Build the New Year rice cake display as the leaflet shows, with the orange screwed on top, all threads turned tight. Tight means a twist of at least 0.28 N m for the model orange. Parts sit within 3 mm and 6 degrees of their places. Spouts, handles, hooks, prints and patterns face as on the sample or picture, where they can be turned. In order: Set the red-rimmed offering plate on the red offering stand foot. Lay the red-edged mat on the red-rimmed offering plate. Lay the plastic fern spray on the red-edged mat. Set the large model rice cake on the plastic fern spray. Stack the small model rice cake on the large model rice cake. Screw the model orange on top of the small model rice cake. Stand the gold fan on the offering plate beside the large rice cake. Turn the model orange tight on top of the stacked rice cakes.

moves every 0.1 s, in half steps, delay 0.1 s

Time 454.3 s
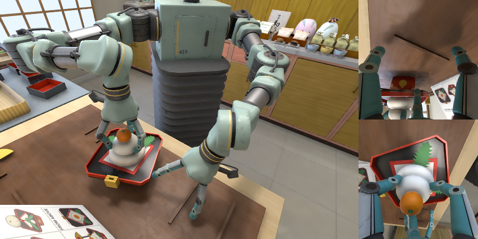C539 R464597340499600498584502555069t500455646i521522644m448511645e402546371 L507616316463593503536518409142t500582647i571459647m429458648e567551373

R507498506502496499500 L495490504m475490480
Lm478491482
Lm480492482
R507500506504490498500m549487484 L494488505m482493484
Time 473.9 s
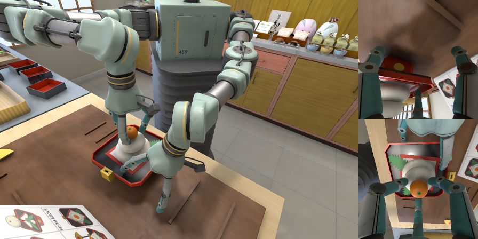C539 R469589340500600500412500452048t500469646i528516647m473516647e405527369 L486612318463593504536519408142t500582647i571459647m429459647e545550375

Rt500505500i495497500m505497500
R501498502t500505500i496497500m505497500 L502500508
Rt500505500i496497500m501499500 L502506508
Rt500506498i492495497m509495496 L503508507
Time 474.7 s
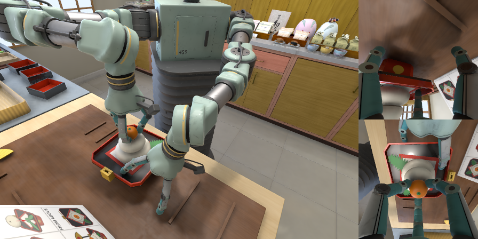C539 R469589339500600500412500452034t500476646i522513646m478513646e405527369 L485614318463593504536519408142t500582647i571459647m429459647e544551376

Rt500532481i461477469
Rm540476468
L503498507
hold
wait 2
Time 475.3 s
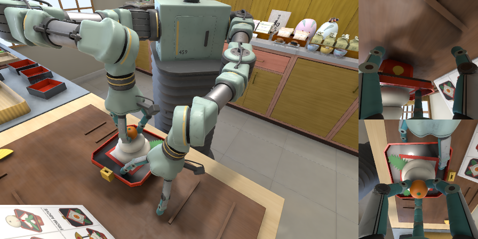C539 R469589339500600500412500452033t500477645i521513646m478513646e405527369 L485615318463593504536519408142t500582647i571459647m429459646e544551376

hold
R503492503 Lm501501500
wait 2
R503496503 L505498506
R502498504 L508498507m501501501
R502502504 L510498507
R502504504 L514498507
L516498506
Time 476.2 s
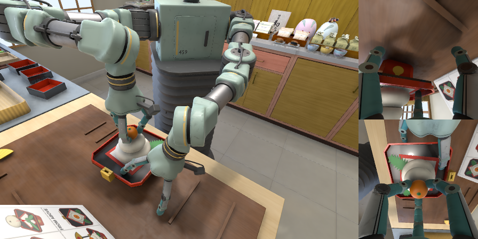C539 R469589339500600500412500452033t500477645i521513646m478513646e406527369 L486615318463593504536519408142t500582647i571459647m428458646e545551376

R501504502 L518498505m503502501
L520498504500502500500
L520498504
L520496506m504501502
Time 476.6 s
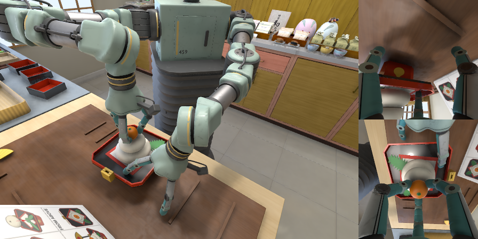C539 R469589339500600500412500452033t500477645i521513646m479513646e406527369 L488615318463593504536519408142t500582647i571459647m427459646e548551375

L519496507m506501503
Ri460478469 L520498506
L519498507500502500500m507502503
L519498507
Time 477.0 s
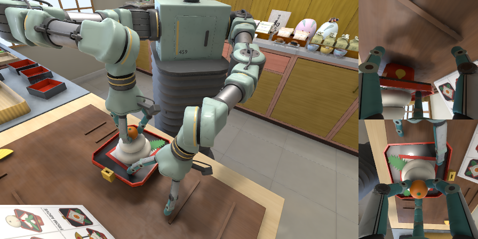C539 R469589339500600500412500452033t500477645i522513646m479513646e406527369 L491615318463593505535519408142t500582647i571459647m427458646e551551374

L519498507m507503503
L517498508499502498500m508503503
L514498507
Lm508504503
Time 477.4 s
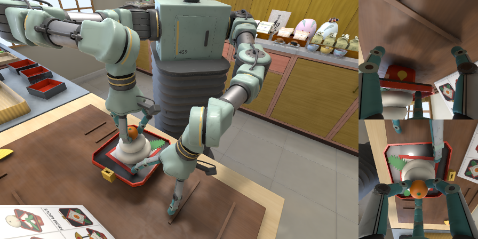C539 R469589339500600500412500452033t500477645i521513646m479513646e406527369 L493615319462592505534519408142t500582647i571459647m428458646e555551374

L507500506
hold
hold
Lm508504503
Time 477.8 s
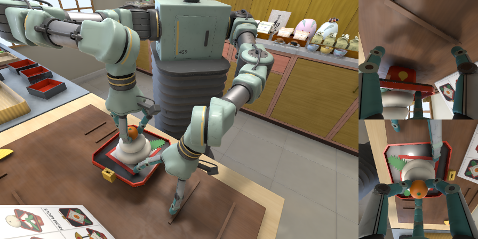C539 R469589339500600500412500452033t500477645i521513646m479513646e406527369 L494615319463593505534519408142t500582647i571459647m428458646e556551374

hold
L507498506
L511496506m508504503
Ri460479469m539475468 L516494506m509504503
R499506503 L519496509
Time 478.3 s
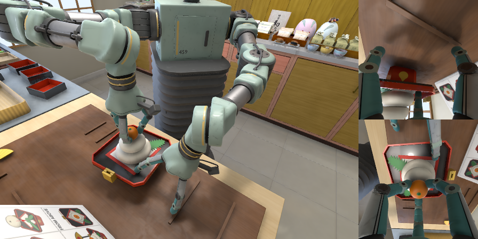C539 R469589339500600500412500452033t500477645i521513646m479513646e406527369 L495614319462593505534519408142t500582647i571459647m429459647e557551374

L519498509500502500500
L515502509m504501501
hold
L502502504m503501501
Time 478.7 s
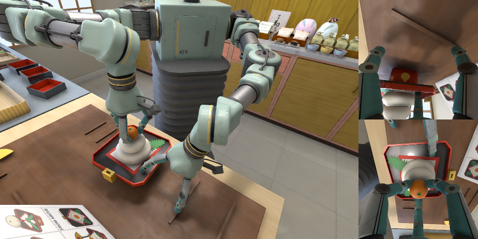C539 R469589339500600500412500452033t500477645i521513646m478513646e406527369 L497614320462592506533519408142t500582647i571459647m432461647e561551373

L496500502499500498500m503501501
L492500502m503501501
L489500501m502501501
L487500500
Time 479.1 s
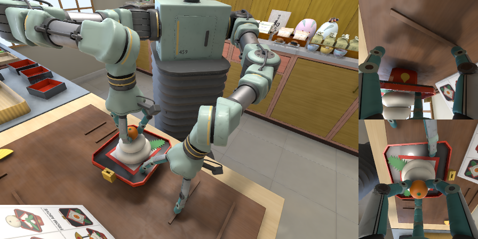C539 R469589339500600500412500452033t500477645i521513646m478513646e406527369 L497615319462592505533519408142t500582647i571459647m432460647e561551373

L484500499m500501501
L482500499499498498500m500501501
L485500500m500501501
L483500501m499501500
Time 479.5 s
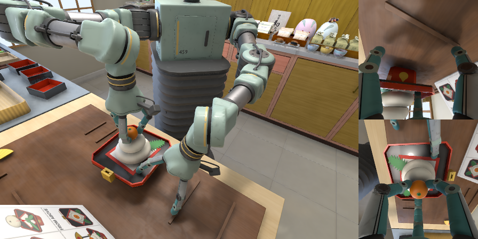C539 R469589339500600500412500452033t500477645i521514646m478513646e406527369 L495614318462592505533519408142t500582647i571459647m432459648e557551374

L484500503m498501500
L484502503m497501499
L487502506m495501499
hold
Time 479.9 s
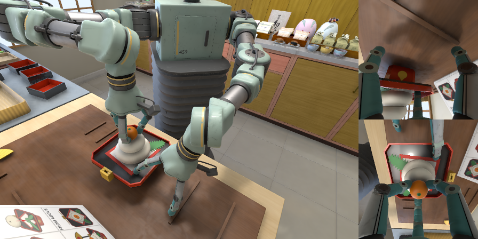C539 R469589339500600500412500452033t500477645i520515645m477513646e406527369 L493614318462592505534519408142t500582647i571459647m433459648e554551374

Lm494501498
Ri462476470m541477469
Lm495500498
Lm495499498
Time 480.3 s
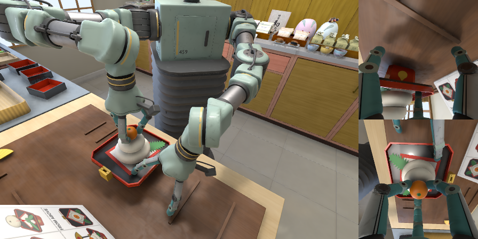C539 R469589339500600500412500452033t500477645i520515645m477512646e406527369 L492615318462592505534519408142t500582647i571459647m430460647e553551374

L498498505
R502504504 L506494508
L518488509
R502502504i463475469 L532480516500502500500
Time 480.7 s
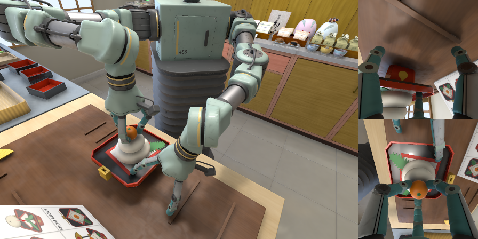C539 R469589339500600500412500452033t500477645i520515645m477513646e406527369 L492615318463593505534519408142t500582647i571459647m427460646e553551374

L544472524500504500500m501499500
L555474532500514500500m503499501
L556480540500522500500
L552490551500530500500m502500501
